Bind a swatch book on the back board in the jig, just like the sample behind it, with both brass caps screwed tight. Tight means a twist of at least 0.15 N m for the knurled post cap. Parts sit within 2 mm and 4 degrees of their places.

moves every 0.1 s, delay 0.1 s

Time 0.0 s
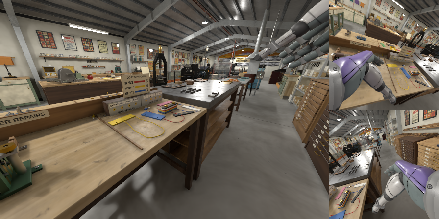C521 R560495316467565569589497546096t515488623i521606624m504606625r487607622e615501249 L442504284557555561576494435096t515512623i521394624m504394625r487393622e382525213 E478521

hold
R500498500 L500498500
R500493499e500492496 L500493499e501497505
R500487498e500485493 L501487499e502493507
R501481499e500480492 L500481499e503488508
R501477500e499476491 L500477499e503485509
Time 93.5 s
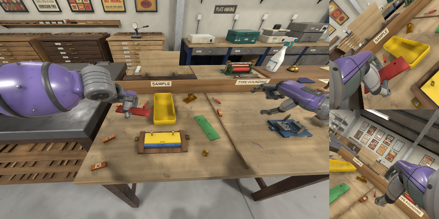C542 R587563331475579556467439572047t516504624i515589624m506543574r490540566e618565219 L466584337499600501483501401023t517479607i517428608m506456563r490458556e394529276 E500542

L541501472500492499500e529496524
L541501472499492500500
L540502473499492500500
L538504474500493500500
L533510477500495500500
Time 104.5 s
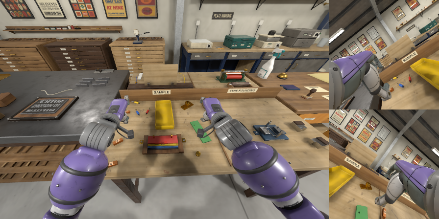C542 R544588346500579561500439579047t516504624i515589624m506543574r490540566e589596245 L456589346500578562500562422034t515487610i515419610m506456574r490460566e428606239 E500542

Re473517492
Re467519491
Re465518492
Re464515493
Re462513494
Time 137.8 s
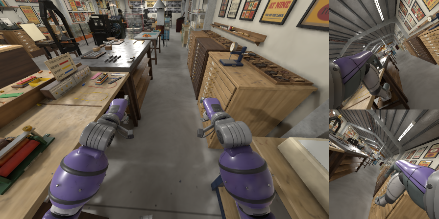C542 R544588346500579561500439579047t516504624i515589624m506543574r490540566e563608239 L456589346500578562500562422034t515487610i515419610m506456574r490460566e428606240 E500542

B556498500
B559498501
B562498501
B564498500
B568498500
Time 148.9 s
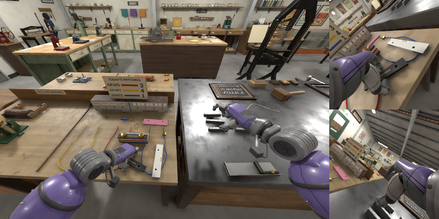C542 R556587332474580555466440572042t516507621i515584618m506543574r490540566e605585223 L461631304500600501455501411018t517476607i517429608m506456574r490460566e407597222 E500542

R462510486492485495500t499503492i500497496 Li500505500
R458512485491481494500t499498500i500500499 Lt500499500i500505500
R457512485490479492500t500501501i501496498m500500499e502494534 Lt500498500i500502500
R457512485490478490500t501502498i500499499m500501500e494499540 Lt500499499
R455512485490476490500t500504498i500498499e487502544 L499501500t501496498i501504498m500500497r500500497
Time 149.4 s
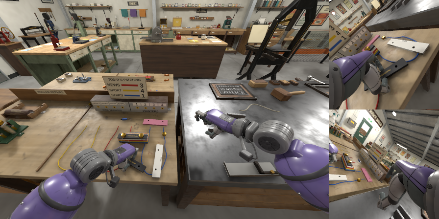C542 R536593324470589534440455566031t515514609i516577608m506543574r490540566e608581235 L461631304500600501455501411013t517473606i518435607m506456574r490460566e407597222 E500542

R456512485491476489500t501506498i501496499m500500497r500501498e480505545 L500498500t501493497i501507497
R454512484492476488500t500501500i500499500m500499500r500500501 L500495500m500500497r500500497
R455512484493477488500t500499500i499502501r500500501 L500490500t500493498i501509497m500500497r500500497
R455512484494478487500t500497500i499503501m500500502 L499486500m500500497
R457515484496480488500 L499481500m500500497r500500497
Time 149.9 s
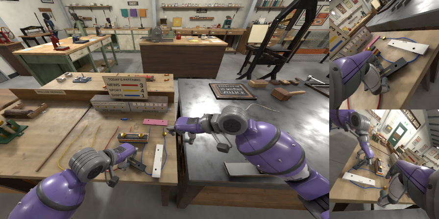C542 R511601314483598507409481536025t516519607i516575608m506543574r490540566e595584260 L461628303500600501455501411011t518472606i518435607m506456570r490460562e406597223 E500542

R459520485498482490500 L500475500t500492497m500500497r500499497
R468528488499487493500 L498465501501500499500
R479534492499492495500 L495457502503500498500m500500497r500499497
R490531496499496498500 L484460507506499497500
R498523499500499500500 L472468513508499496500
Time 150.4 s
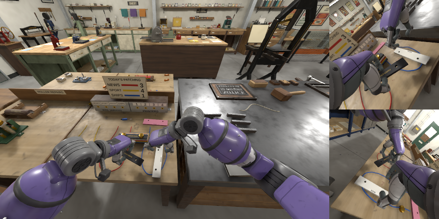C542 R493614306500600500400500509028t516517607i516577608m506543575r490540566e578588272 L459612304501600503455503411011t518472607i517435608m507456566r490459558e403594229 E500542

R500513499 L462476516510499494500m500499498r500499499e482484480
L458483518512499494500e488487472
L457487519513499494500e492490473
L457487520514499494500e495493478
L457487520514499494500e498496483
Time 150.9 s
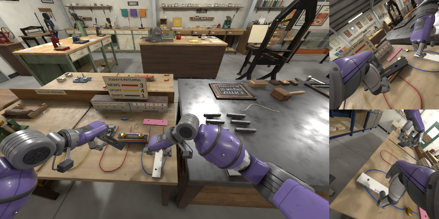C542 R492620306500600500400500508028t516517607i516577608m506543575r490540566e578590270 L440599314512597523458526413012t517472607i517435608m507455563r490458556e395587220 E500542

L456487520514499494500e500498489
L456487520513498494500
R500501500 L457488519512498494500
L459487519511499495500
L461488518510499496500
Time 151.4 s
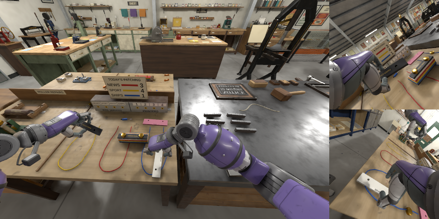C542 R492620306500600500400500508028t516517607i516577608m506543575r490540566e578590270 L416591325522586547464551422012t517472607i517435608m507455563r490457556e394585215 E500542

L470490515507499497500
L480493510505500498500
L490497505
hold
hold
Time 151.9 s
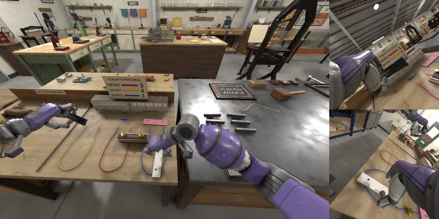C542 R492620306500600500400500508028t516517607i516577608m506543575r490540566e578590270 L402586333526578557468562429012t517472607i517435608m507455563r490457556e394585221 E500542

L501500500500499500500
hold
hold
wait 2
L500501499
hold
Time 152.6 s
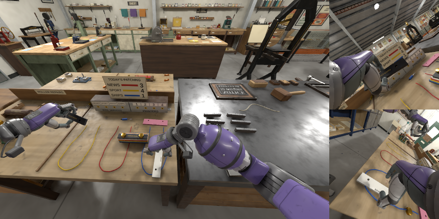C542 R492620306500600500400500508028t516517607i516577608m506543575r490540566e578590270 L402586333525578557468562428012t517472607i517435608m507455563r490457556e394585220 E500542

hold
hold
R499508500
R499517499500500499500
R500519499
R500517500
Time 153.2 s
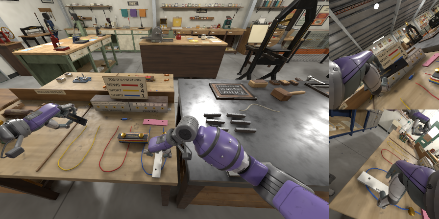C542 R492624306500600500400500508028t516517607i516577608m506543575r490540566e577591269 L402586333525578557468562428012t517472607i517435608m507455563r490457556e394586220 E500542

R500515500
R500511500
R500506500
hold
hold
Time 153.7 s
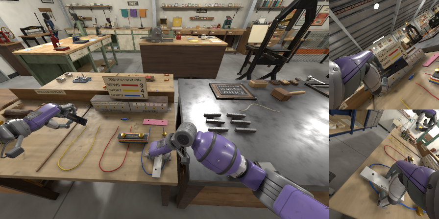C542 R492631306500600500400500508028t516517607i516576608m506543575r490540566e577592267 L402586333525578557468562428012t517472607i517435608m507455563r490457556e394586220 E500542

Rt501506499i501495500 L512500501500499500500
R500502500 L525500502499496500500
Rt500504500 L536500503499493500500e507507496
R501501500t500502500i500495500 L546499504500491501500e517517501
L551498505501489501500e531529508
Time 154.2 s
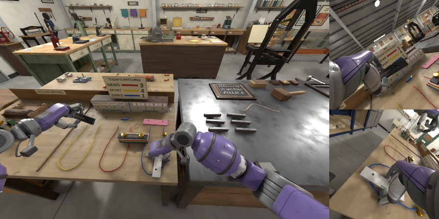C542 R492631306500600500400500508020t517522606i517572607m506543575r490540566e577593267 L411587333522579557472561426012t517472607i517435608m507455563r490457556e395587219 E500542

Ri500496501 L553498505501487500500e546537515
Ri500499500 L551498505500486500500e556537520
R501500500t500504499i500497499m500500497r500500498 L550498505500487500500e564533522
R501498500t500508498i501494498r500500497 L549498505500488500500e566526520
R500494500i501493498m500500497r500500497 L546499504500489500500e555516517
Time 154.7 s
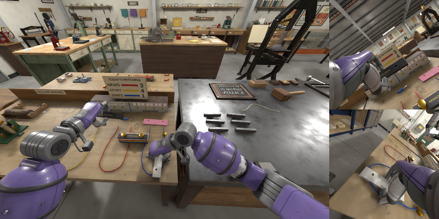C542 R492631306501600500400501508018t517523606i517569607m506544574r490540566e577593267 L439586336508579561490562422012t517472607i517435608m507455563r490457556e421605227 E500542

R500489500t501509498i502491497m500500497r500500497 L536498503500492501500e532507512
R499486500m500500497r500500497 L525499502500496501500e514502509
R499481500i501491497m500500497r500500497 L513499501e504500505
R500476500m500500497r500500497 Le500500501
R502466501500503502500m500500497r500501497 L499500500500500500500
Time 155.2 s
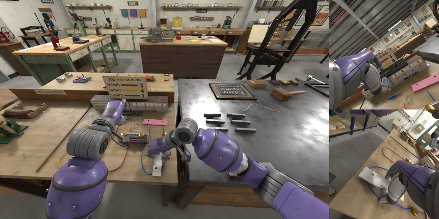C542 R492624306500600500400501508017t517524607i518568607m506544569r490540560e577591269 L457585337501579562499562421012t517472607i517435608m507455563r490457556e438609233 E500542

R505459502500508504500
R514460508501515506500m500500497r500501498 L500501500
R524467514503522509500
R531476517504525511500
R533483518505526511500m500501499r500501499
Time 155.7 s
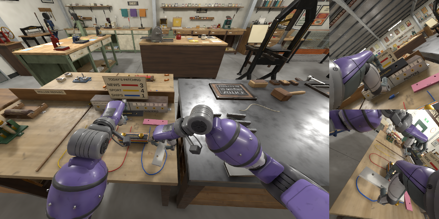C542 R498605309491600503405491529017t517524607i517568608m506544564r490542557e584587268 L457585338501579562499562421012t517472607i517435608m507455563r490457556e438609233 E500542

R532487517505526510500
R531489517507526510500e515506466
R529489516508526509500e509509467
R529489515508526507500e503511470
R529489515509526506500
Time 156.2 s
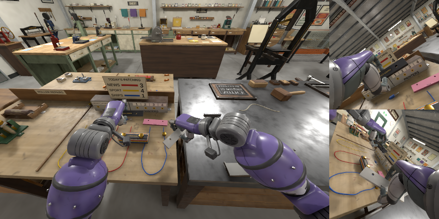C542 R514597320478595522434469568018t517524607i517568608m506545563r490543556e595589251 L456585338501579562499562421012t517472607i517435608m507455563r490457556e438609233 E500542

R528489516510526506500
R529489517511526505500
R530489518511526503500
R531488518511525502500
R530488518510523501500
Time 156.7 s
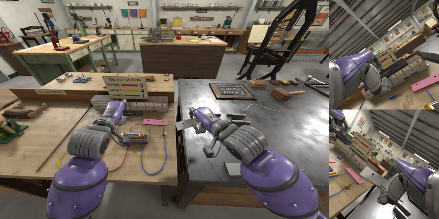C542 R531590330486586549477449583018t517524607i517568608m506545563r490543556e589598238 L456585338501579562499562421012t517472607i517435608m507455563r490457556e438609233 E500542

R525490516508517500500
R518494512505511500500
R509497507502506499500
R502499502501502499500
hold
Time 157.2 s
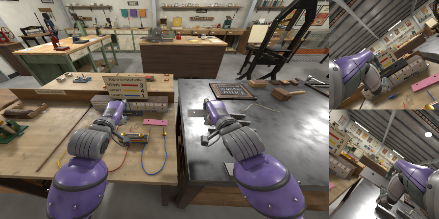C542 R544585337500579561500439579018t517524607i517568608m506545563r490543556e581603237 L456585338500579562499562421012t517472607i517435608m507455563r490457556e438609233 E500542

hold
R500500500
B500502503
Lt499493497i502509496r500499500 B501504509
B502507517
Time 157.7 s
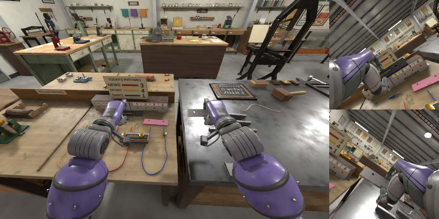C542 R543585337500579562500438579018t517524607i517568608m506545563r490543556e580603236 L456585338500579562499562421012t517472607i517435608m507455563r490457556e438609233 E500542

B503511524
B503514530
B503517536
B504520542
B505523548
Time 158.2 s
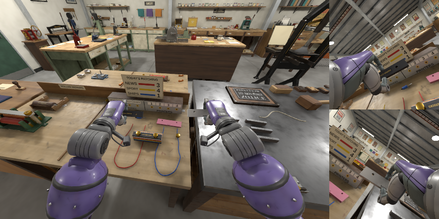C542 R544585337500579562500438579018t517524607i517568608m506545563r490543556e582603235 L456585338500579562499562421012t516472607i518435608m507455563r490457556e439609234 E500542

B505525554
B505527559
B506529563
B506531567
B506532570
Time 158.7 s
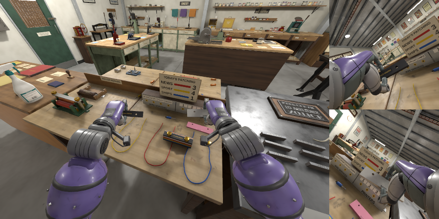C542 R544585337501579562500438579018t517524607i517568608m506545563r490543556e582603234 L456585338501579562499562421012t516472607i518435608m507455563r490457556e440609234 E500542

B507535576
L499500500500499500500 B507536577
B506537579
B506537580
L500499498 B507538581
